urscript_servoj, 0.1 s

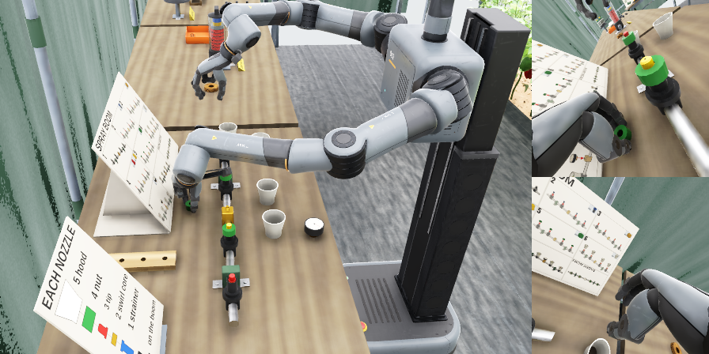R joints 74 59 -57 90 -122 82 -119, 643 -154 1039, 0 -1 -100, 96 -28 0, 39, tips 17 18 124, 26 74 124, 6 75 124, -13 41 66. L joints 66 38 -57 53 105 -64 -58, 703 155 867, 0 0 -100, -27 96 0, 22, tips 17 -28 123, 25 -66 125, 6 -66 125, -13 -40 61. Torso joints 641. Base. Camera 622 1250 1716, -9 -81 -57, -100 9 2
servoj([1.3002, 1.0358, -0.9919, 1.5758, -2.1312, 1.4396, -2.0741]) # right
rq_move(150) # right
set_thumb([0.017, 0.018, 0.124]) # right
set_index([0.026, 0.074, 0.124]) # right
set_middle([0.006, 0.075, 0.124]) # right
set_ring([-0.013, 0.041, 0.066]) # right
servoj([1.1439, 0.6695, -1.0033, 0.9315, 1.8239, -1.1141, -1.0128]) # left
rq_move(197) # left
set_thumb([0.017, -0.028, 0.123]) # left
set_index([0.025, -0.066, 0.125]) # left
set_middle([0.006, -0.066, 0.125]) # left
set_ring([-0.013, -0.040, 0.061]) # left
set_torso([0.641])
set_base([0.000, 0.000, 0.0000])

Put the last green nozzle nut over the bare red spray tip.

servoj([1.3001, 1.0364, -0.9917, 1.5769, -2.1312, 1.4399, -2.0737]) # right
rq_move(149) # right
set_thumb([0.017, 0.019, 0.124]) # right
servoj([1.1465, 0.6816, -1.0010, 0.9507, 1.8228, -1.1188, -0.9997]) # left
rq_move(237) # left
set_thumb([0.019, -0.043, 0.119]) # left
set_index([0.024, -0.057, 0.123]) # left
set_middle([0.006, -0.059, 0.122]) # left
set_ring([-0.013, -0.040, 0.058]) # left
